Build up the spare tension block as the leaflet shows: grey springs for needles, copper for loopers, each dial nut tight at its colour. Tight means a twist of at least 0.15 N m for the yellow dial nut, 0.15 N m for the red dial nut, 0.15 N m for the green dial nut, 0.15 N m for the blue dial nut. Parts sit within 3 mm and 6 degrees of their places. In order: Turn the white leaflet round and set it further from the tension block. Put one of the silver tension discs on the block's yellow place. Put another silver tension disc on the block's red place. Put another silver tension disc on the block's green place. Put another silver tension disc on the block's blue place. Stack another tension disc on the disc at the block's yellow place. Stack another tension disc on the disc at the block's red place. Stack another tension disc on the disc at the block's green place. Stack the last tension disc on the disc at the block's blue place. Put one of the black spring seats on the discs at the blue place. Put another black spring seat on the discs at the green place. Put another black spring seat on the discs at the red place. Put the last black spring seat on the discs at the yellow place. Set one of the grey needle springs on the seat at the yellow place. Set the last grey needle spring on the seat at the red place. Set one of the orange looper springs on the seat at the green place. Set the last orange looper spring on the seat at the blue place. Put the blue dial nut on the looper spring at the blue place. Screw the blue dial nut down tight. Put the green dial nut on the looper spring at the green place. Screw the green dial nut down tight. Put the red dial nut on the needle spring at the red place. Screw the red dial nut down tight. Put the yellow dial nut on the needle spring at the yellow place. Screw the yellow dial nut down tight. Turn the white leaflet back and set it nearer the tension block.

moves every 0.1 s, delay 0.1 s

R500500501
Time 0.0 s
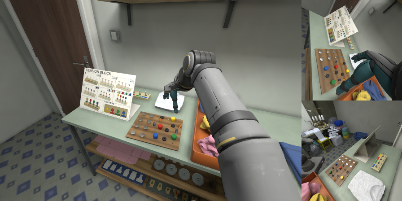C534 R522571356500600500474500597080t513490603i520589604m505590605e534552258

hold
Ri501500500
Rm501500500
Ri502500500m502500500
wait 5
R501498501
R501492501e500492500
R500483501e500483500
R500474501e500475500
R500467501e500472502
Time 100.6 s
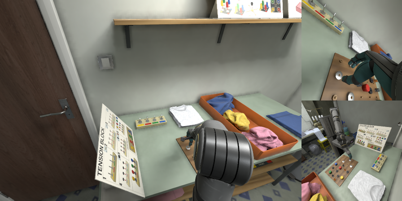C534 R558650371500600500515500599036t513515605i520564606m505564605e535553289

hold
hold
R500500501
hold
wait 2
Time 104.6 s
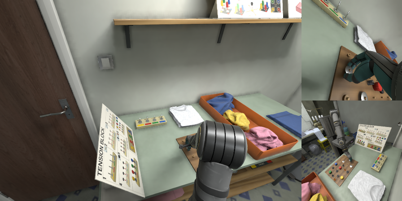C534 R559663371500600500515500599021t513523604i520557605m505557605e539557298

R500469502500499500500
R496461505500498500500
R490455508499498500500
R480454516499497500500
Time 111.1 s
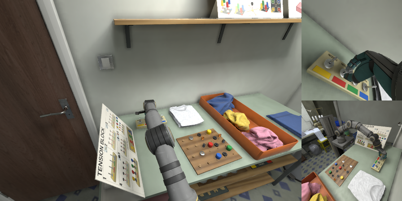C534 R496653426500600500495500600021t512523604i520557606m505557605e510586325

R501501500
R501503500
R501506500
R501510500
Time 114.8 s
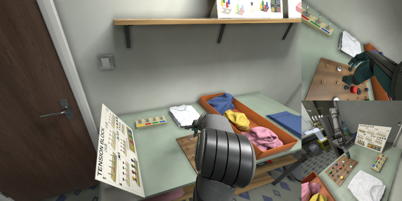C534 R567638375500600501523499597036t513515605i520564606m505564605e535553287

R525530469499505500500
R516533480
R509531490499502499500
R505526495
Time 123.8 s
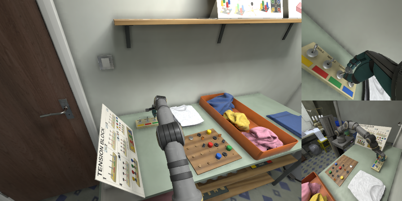C534 R510648429500600500487500599021t514522604i520555606m506557605e519585327

R501501501
R501501501
R501502501
R500502500
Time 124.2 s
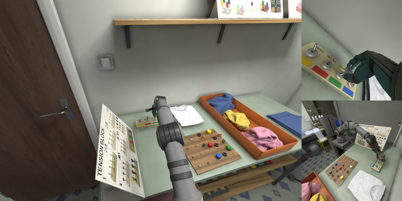C534 R510649430500600500487500599021t514522604i520555606m506557605e519586327

R500503500
R500505499
R500506499
R500507499
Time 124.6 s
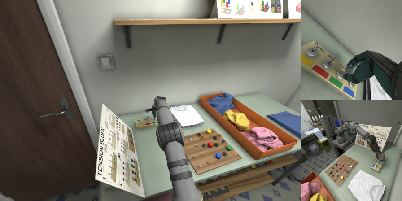C534 R510650429500600500487500599021t514522604i520555606m506557605e519586327

R500506500
R500505500
hold
R501501500
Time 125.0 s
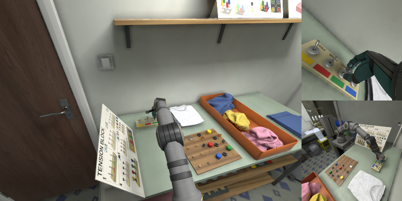C534 R510652429500600500487500599021t514522604i520555606m506557605e519587327

R501501501
hold
R500501500t500509498i499494498m500497500
hold
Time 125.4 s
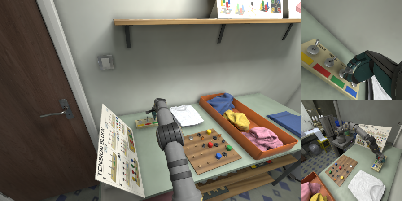C534 R510652430500600500487500599021t514522604i520555606m506557605e519587328

hold
R501500499
R501501500
hold
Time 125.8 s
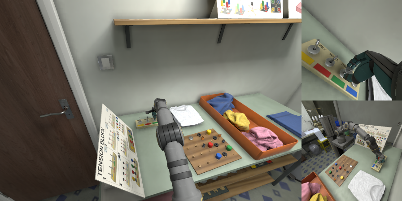C534 R510653429500600500487500599021t513522604i520555605m506557605e519587328

R500504500
R500506500
R500510500
R501512500
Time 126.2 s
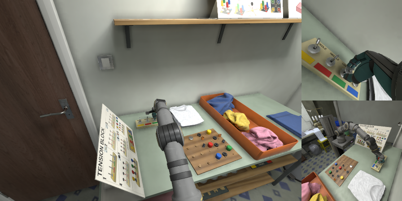C534 R510654429500600500487500599021t513522604i520555605m506557605e519587328

R501513500
R501512500
R500508500
hold
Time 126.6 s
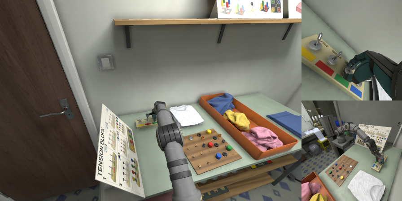C534 R510658429500600500487500599021t513522604i520555605m506557605e519589329

hold
hold
R501500500500499500500t501507499i499496499
R501500500500498500500t500502500i500499500m500499500
R501500500500497500500t500499500i500501500m500501500
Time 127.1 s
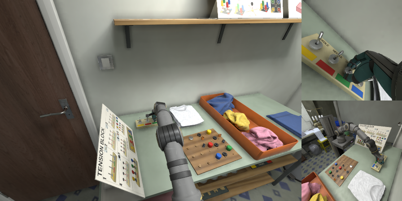C534 R510659430500600500486500599022t513522604i520555605m506557605e519589329

R500498500i500501500m500502500
R500487500t500498500i500502500m500502500
R501474500t500498500i500502500m500503500
R503459498500502500500t500495500i500507500m500505500
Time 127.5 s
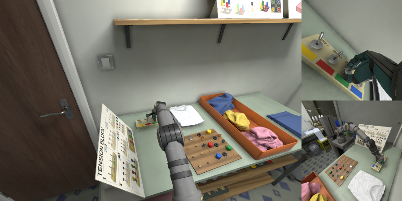C534 R510657429500600500484500599026t513520604i520557605m506559606e519589329

R508451495500504500500
R521453485500506500500
R537462475499507500500
R551475466499508500500
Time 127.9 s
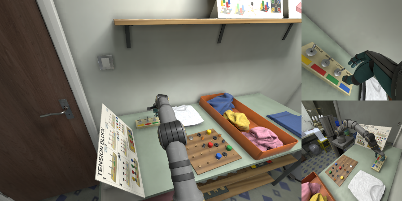C534 R512644428500600501487499599035t513516604i520563606m506564606e520582325

R558486462499509500500
R560494460500509500500
R560498459500508500500
R561500458499508500500
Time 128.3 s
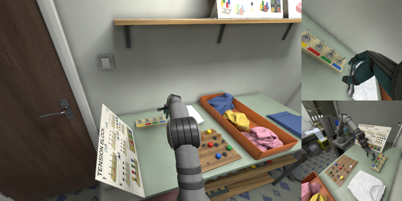C534 R532638415500600501498499600036t512515604i520564606m506564606e525569315

R561500459499508500500
R561500459499508500500
R560502460499508500500
R555509463499508500500e514491483
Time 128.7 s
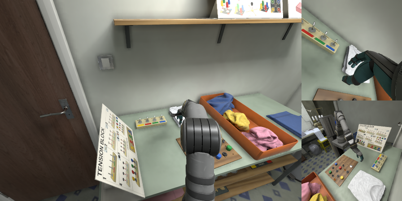C534 R549638403500600500506500600036t512515604i520564606m506564606e532561306

R548519468499508500500
R535529477500507500500
R523534485500505499500
R512532492500503499500
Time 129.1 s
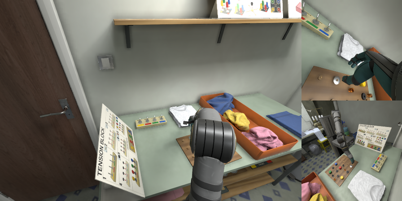C534 R566644391499600500516500599036t512515604i520564606m506564606e537559302

R506526496
R502516499
hold
hold
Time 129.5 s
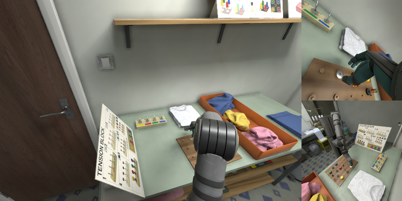C534 R568652389500600500517500598036t512515604i520564606m506564606e540560304

hold
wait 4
R501509501
R501519501
R501525501
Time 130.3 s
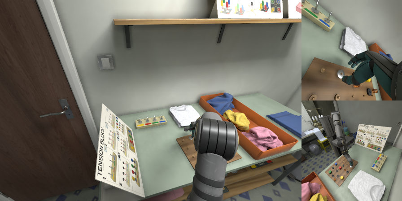C534 R568653389500600500517500598036t512515604i520564606m506564606e540561305

R500525501
R500520501
R500516500
R500510500
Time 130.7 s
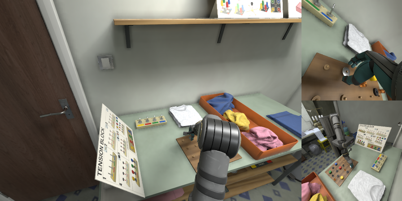C534 R568661390500600500518500598036t512515604i520564606m506564606e544564307

hold
hold
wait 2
Rt500506500i500494500m500494500
hold
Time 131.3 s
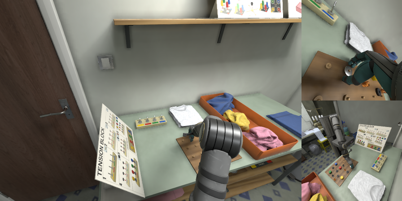C534 R568663390500600500517500598036t512515604i520564606m506564606e546565308

Ri500494500m500494500
Rt500504500i500495500m500495500
Rt500502499i499498499m500498499
Rt501506498i499497499m499497498
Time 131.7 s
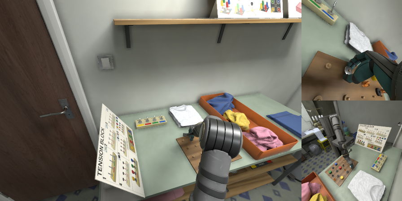C534 R568663390500600500517500598024t513520605i521557606m506557606e546565308

Rt501511498i499496499m499496498
Rt501511498
R500497500i499495499m500496499
R500491500i499494499m500495499
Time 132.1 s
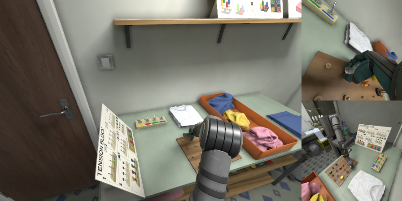C534 R568663390500600500517500598022t513522604i520557605m505557605e546565308

R500481500t500509498
R499472501500499500500
R497463503500498500500
R492455507500497500500
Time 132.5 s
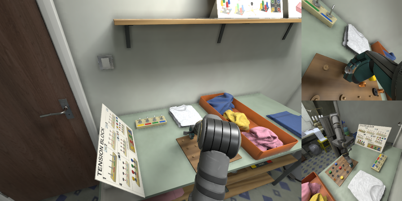C534 R568659390500600500517500599021t513522604i520556606m505556605e543563306

R484452515499495500500
R473455526499495500500
R463464535499494500500
R455476542500494500500
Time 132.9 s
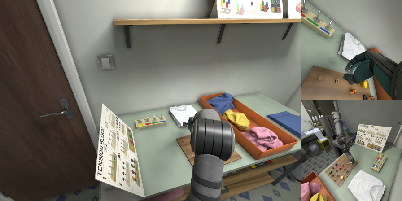C534 R564644394500600500513500599021t513522604i520556606m505556605e537560304

R450487546500494500500
R448495548500494500500
R448498548500494500500
R448500548501494500500
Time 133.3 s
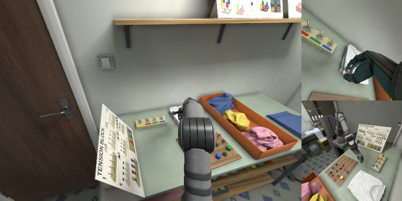C534 R551638406500600500507500600021t513522604i520556606m505556605e531565311

R449500546501494500500t499510497
R452500544501494501500
R459504538501495501500
R468512530501496501500
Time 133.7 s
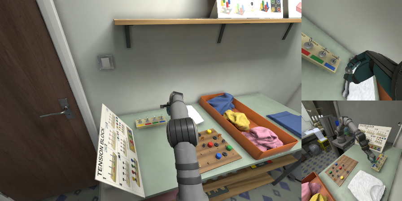C534 R532638424500600499499501600021t512522604i520556606m505556605e525576322

R479519520501497500500
R488521512
R495517506
hold
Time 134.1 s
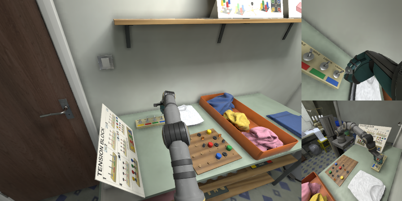C534 R524643432500600500495500600021t511522604i520556606m505557605e524586328

hold
hold
hold
hold
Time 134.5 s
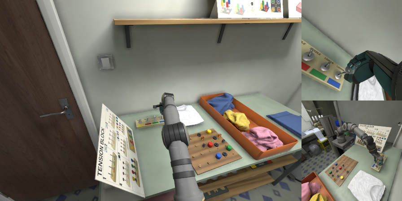C534 R523645433500600500495500600021t511522604i520556606m505557605e524588329

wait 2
R500501499
R500503499
R500505499
R500506500
R500505500
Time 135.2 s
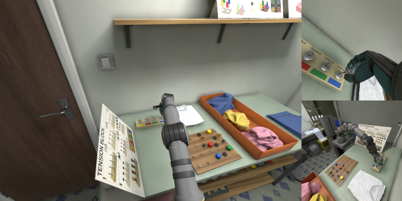C534 R523646432500600500495500600021t511522604i520556606m505557605e524587329

R500504499
R500503499
R500502499
R500502500t501509498i499494498
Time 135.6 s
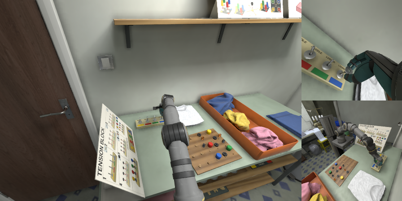C534 R523648432500600500495500600021t511522604i520556606m505557605e523588329

hold
R501501501
R501501501
hold
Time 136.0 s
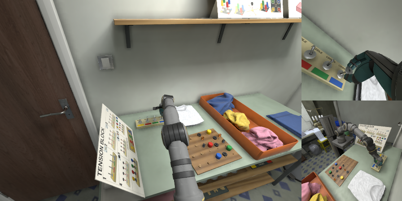C534 R523648432500600500495500600021t511522604i520556605m505556605e523588329

R501502500
R500503500
R500505500
R500507499
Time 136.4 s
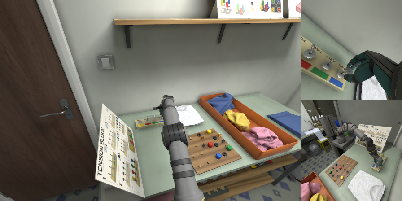C534 R523649432500600500495500600021t511522604i520556605m505556605e524588329

R500508499
R500507499
R500505499
R500503500
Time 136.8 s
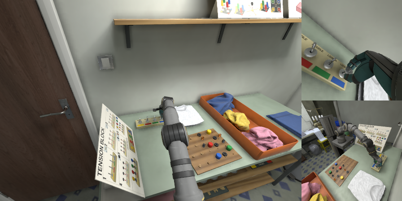C534 R523651432500600500495500600021t511522604i520556605m505556605e523589329

R501502500
hold
R501501501
R500501500
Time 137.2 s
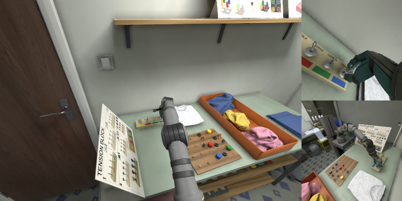C534 R523652432500600500495500600021t511522604i520556605m505556605e523589330

hold
R500500499
R501500499
hold
R501501500
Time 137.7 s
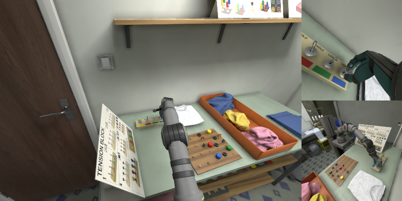C534 R523653432500600500495500600021t511522604i520556605m505556605e523589330

R500503500
R500506500
R500510500
R500512500
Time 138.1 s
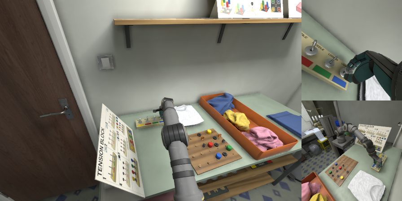C534 R523653432500600500495500600021t512522604i520556605m505556605e523590330

R501513500
R500512500
R500509500
Rt502510498
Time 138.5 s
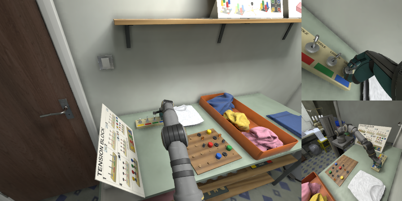C534 R523658432500600500495500600021t512522604i520556605m505556605e524591330

hold
hold
R500499500500499500500t501507498i500496499m500496498
R500499500500498500500t500502500i500499500m500499500
